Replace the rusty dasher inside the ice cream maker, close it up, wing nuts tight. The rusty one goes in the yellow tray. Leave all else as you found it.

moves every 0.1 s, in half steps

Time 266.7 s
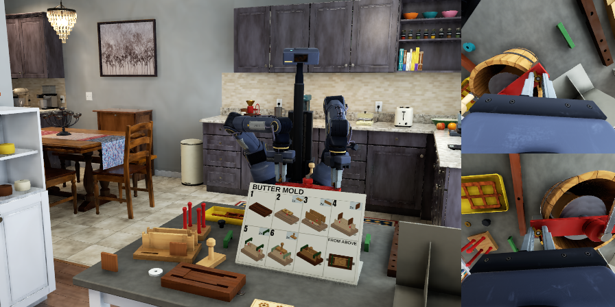C511 R552613685501600500588499453016e505559749 L603612662500600500529500404016e617538737

R496500502501620501500 L499500501499620501500
R496500502501620501500e510486507 L499500504499620501500
R496500502501620501500 L499502504499620501500
R494500503501620501500 L499500504500620500500
R494500503501622501500 L499500504500624500500
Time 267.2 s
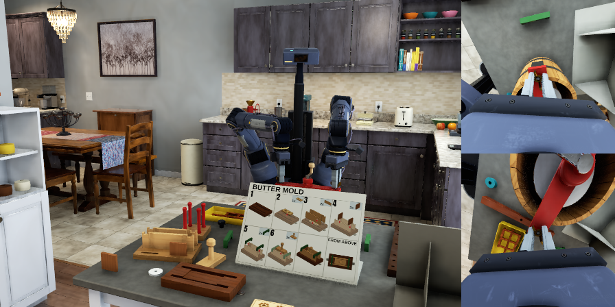C511 R552613685501600500503500400016e508554751 L603612662500600500430500428016e625538736

R494500503501618501500 L500500503500620500500
R496500504501622501500e513486506 L500500503500620500500
R495500506501622501500 L500500503500622500500
R495500506503620500500 L500500503500620500500
R496500507503622500500 L502500504499622501500
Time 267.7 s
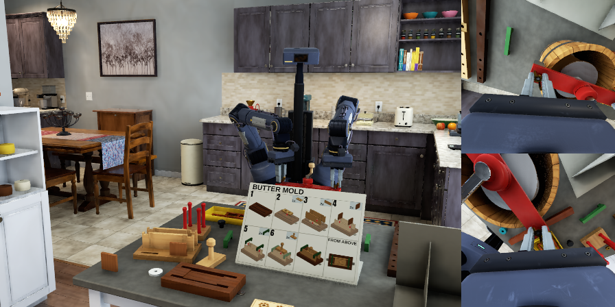C511 R552613685501600499421500438016e512549753 L603613662500600500401500515016e631539734

R496500507503620500500 L502500504499620501500
R498500509504618501500 L500502503500620500500
R499500507504620501500e519492503 L500500503499620499500
R499500507503622500500 L501500501499622499500
R499500507503622500500 L501502501500622500500
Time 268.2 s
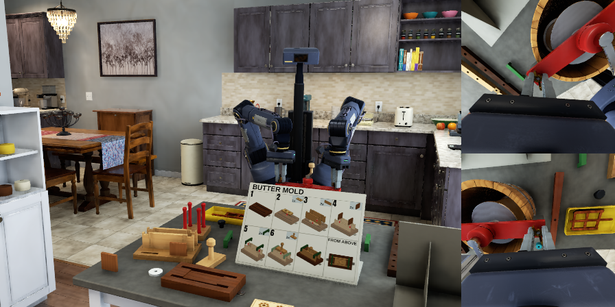C511 R551613685500600499412501547016e517545756 L603613662499600500475500597016e636540732

R500500506503620500500 L501500501500622500500
R502500507501620499500 L501500501499620499500
R502500507501620499500 L501500501499620499500
R502500504501618499500e519494503 L501502501499620501500
R502500504501620499500 L500502500499622501500
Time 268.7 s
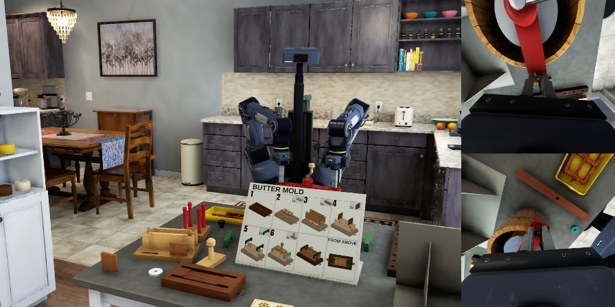C511 R551613685500600499497501600016e522542758 L603613662499600500572500569016e641543730

R502500504501620499500 L500500500497622500500
R502500504501618499500 L500500500497620500500
R503500503501620499500 L499500501497622500500
R501500501501612499500 L499500501500614500500
R501500501501574499500 L499500501500574500500
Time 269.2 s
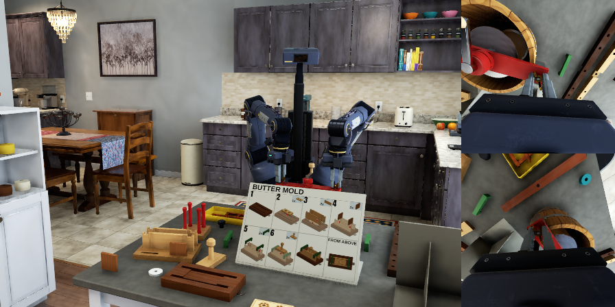C511 R551613685500600500585500553016e529540759 L603613662500600500596500471016e645546727

hold
hold
R501498501500500500500
Re494506495
hold
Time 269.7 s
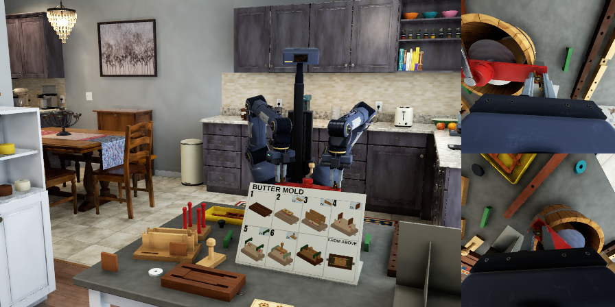C511 R551613685500600500591500541016e530540760 L603613662500600500592500460016e646546727

hold
L500498503
hold
hold
hold
R500500500500498500535 L499498501500500500535
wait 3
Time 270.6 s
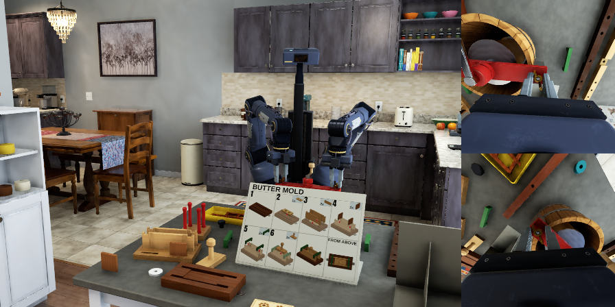C511 R551613685500600500591500542036e529540759 L603613661500600500592500460027e646546727

R500498503
hold
hold
hold
R499500501500496500500 L500500503500498500500
R499498501500460500500 L500500503500460500500
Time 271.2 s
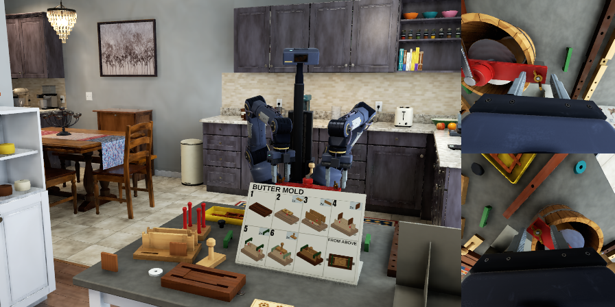C511 R551613685500600500590500543051e529540759 L603613662500600500592500460051e646546727

R499498501500412500500 L499500501500412500500
R497498503499382499500 L499498501500382500500
R497500503499372499500 L499498501500372500500
R497498503499374499500 L500498503500372500500
R500498503500374500500 L500498503500374500500
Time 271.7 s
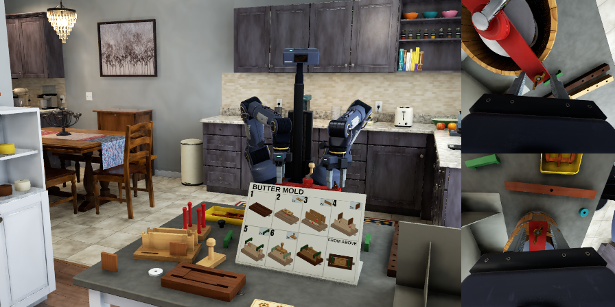C511 R551613685501600500518500598051e524542758 L603613661499600500586501552051e642544729

R500498503500374500500e474516487 L500498503500374500500
R500500503499370501500 L499498501501372499500
R499500501499372499500 L499498501501372499500
R500498503499372499500 L499498501500372500500
R500498503500372500500 L500498503500372500500
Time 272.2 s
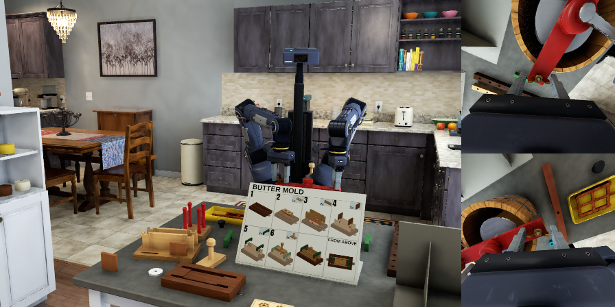C511 R551613685501600500419501559051e518545756 L603613661499600500491500600051e637541731

R500498503499372501500e477520487 L499498504500372500500
R499500501500372500500 L500498503500372500500
R497500503500374500500 L500498503500374500500
R500498503499374499500 L500498503501374501500
R500498503499372499500 L500498503501372501500
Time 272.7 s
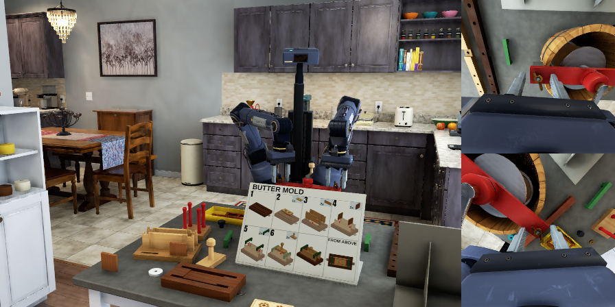C511 R551613685500600500407500462051e512549753 L603613661500600500411500545051e632539734

R500498503500374500500e482524487 L499498501501374499500
R500500503499372501500 L499498501501372499500
R499498501497372500500 L499500501500372500500
R499498501499374499500 L500498503500372500500
R500498503500374500500 L500498503500374500500
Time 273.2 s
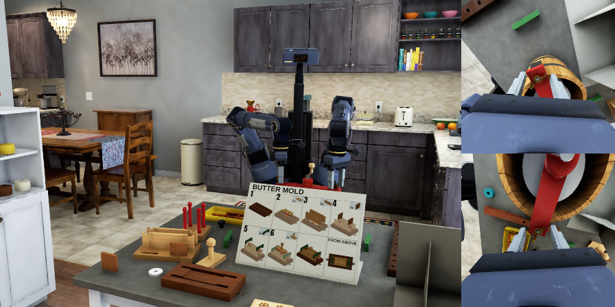C511 R551613685501600500505500400051e508554751 L603613661500600500428500431051e625538735

R500500503500374500500e485526484 L500498503500374500500
R501498501499374499500 L500498503500374500500
R500500503499372499500 L500498503500374500500
R500498503497372500500 L501498501500372500500
R500498503497372500500e489524488 L500498503500372500500
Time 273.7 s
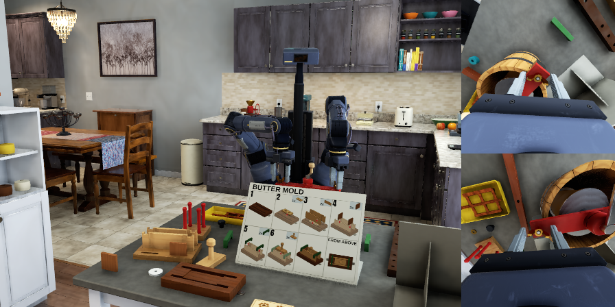C511 R551613685501600500592499461051e505559748 L603613661500600500531500405051e618538737

R500498503500374500500 L500498503500374500500
R499500501500374500500 L499498501500374500500
R499500501500412500500 L500500503500412500500
R500500503499460499500 L500498503500462500500
L500498503500492500500
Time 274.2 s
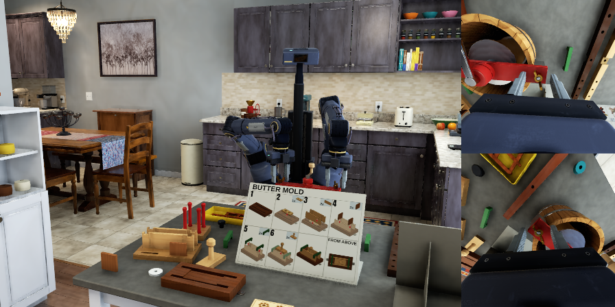C511 R551613685501600500591499542051e503563747 L603613661499600500591501459051e612539738

hold
hold
R500498500500502500460 L501500501500502500460
R501498501500500500460 L501498501500500500460
R500498503500500500460 L500498503500500500460
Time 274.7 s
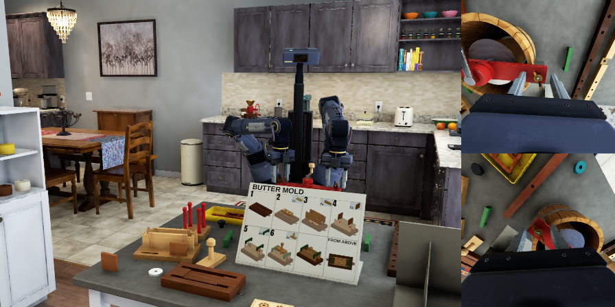C511 R551613685501600500591499542049e503563747 L603613661499600500592501460051e612539738

R500498503
R499498501499500501460
R501498501499500501472 L500498503500500500462
hold
hold
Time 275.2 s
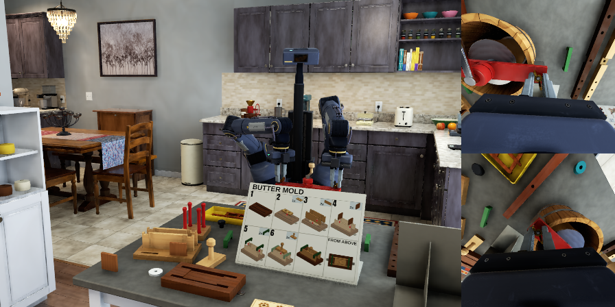C511 R551613685500600500591500542016e503563747 L603613661500600500591500459016e612539738

hold
hold
hold
hold
R499500501500504500500 L500498503500504500500
R499500501500538500500 L500500503500538500500
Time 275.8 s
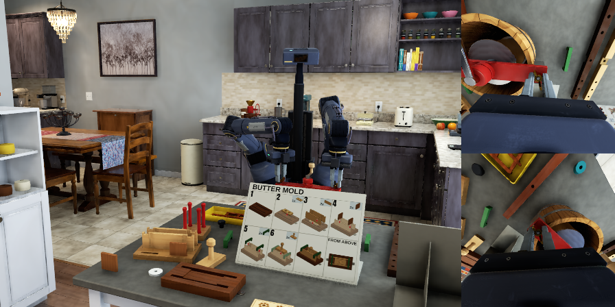C511 R551613685500600500591500542016e503563747 L603613661500600500591500459016e612539738

R499500501500582500500e504494501 L500500503500582500500
R499500501500610500500 L500500503500610500500
R499500501500620500500 L500500503500620500500
R499500501501620501500 L500500503499618501500
R499500501503620500500e512488505 L501500501499616501500
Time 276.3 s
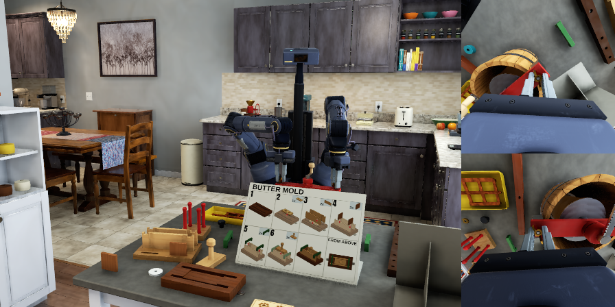C511 R552613685500600500590500457016e505559749 L603613662500600500526500403016e618538737

R499500501501622499500 L501500501500620500500
R497500503500620500500 L501500501500620500500
R497500503501622501500 L500500500499620501500
R497500503501620501500e513486506 L500500500499618501500
R497500503501622501500 L500500500497620500500
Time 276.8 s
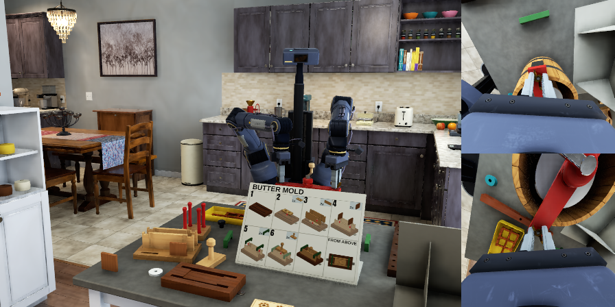C511 R552613685501600499507499400016e508554751 L603613662500600501429500430016e625538735

R497500503501620501500 L500500500497618500500
R497500503503620500500 L500500500499618501500
R496500504503620500500 L500500500499620501500
R496500504503620500500e514488505 L500500500499620501500
R497500506503620500500 L500500500499618501500
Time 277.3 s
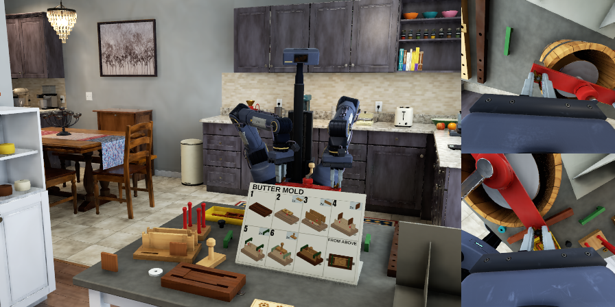C511 R552613685501600499417500444016e512550753 L603613662500600500404500527016e631539734

R497500506503620500500 L499500499499618501500
R497500506503618500500 L499500499497618500500
R499500504503618500500 L499500499499618501500
R500500506503618500500e517492502 L497500500499618501500
R500500506503620500500 L497500500499620501500
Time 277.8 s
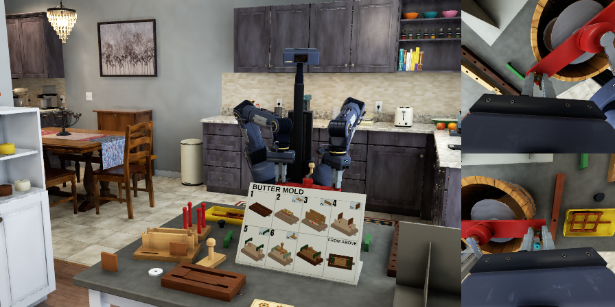C511 R551613685500600499410500543016e517546755 L603613662500600501474499597016e637541731

R500500506501620499500 L497500500499620501500
R500500506501620499500 L497500500499620501500
R502500504501618499500 L497500500499618501500
R502500504501618499500 L499500501499618501500
R502500504501620499500 L499500501499620501500
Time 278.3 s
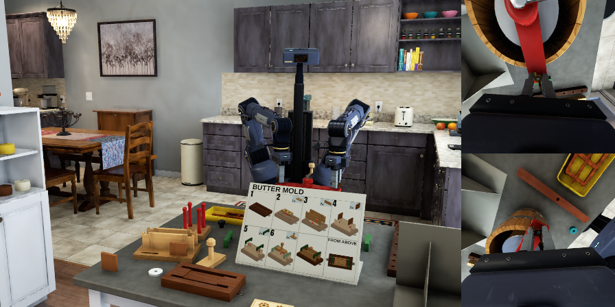C511 R551613685500600499493501600016e522543758 L603613661500600500571500570016e641543729

R502500504501618499500e520494502 L499500501499620501500
R500500503501620499500 L499500501499620501500
R500500503501618499500 L499500501499618501500
R501498501503614500500 L499500501499614501500
R501498501501582501500 L499500501499582501500
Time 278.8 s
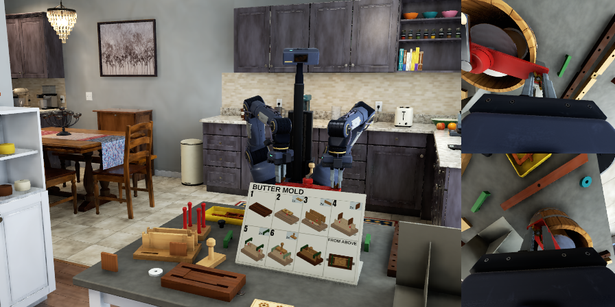C511 R551613685501600500582500557016e528540759 L603613661500600500596500474016e646546727

R501498501500536500500 L499500501500538500500
hold
hold
R501498501499500499535 L500500503500498500535
hold
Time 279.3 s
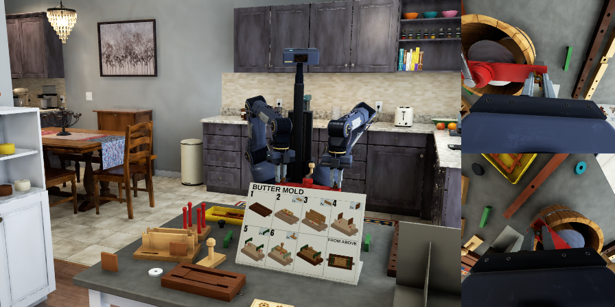C511 R551613685500600500591500542016e530540759 L603613661500600500591500458016e646547727

hold
hold
hold
hold
R497500503500496500500 L499496501500498500500
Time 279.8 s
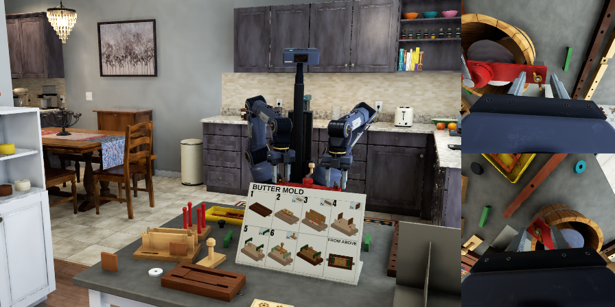C511 R552613685501600500591500542051e530540759 L603613661500600500591500459051e646547727

R497500503500460500500 L499498501500460500500
R499500501500412500500e477510490 L499498501500412500500
R499498501499380501500 L499498504500380500500
R497498503497374500500 L499498504500374500500
R499498504500374500500 L500498503500374500500
